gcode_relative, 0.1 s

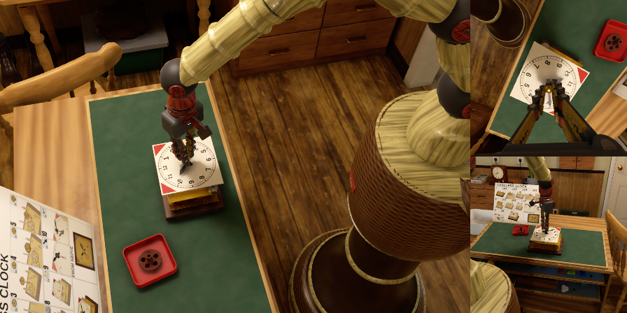R 649 -22 158, 0 1 -100, 71 70 1, 13. Base. Camera 556 718 1220, -3 -57 -82, -100 1 3

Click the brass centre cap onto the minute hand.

G91 G1 X-0.5 Y-0.1 Z0.2 A0.0 B0.0 C0.0 S28.6
